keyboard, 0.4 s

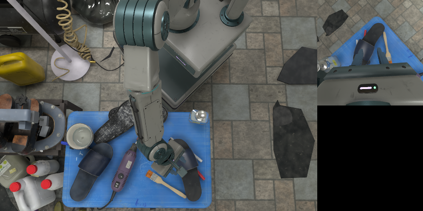R 74 930 -50, 40 86 -31, -60 0 -80, 42. Camera 1075, 0 98 18, 100 0 0

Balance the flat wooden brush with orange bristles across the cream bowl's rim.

> a40 f50 s57 k1 q3 l1
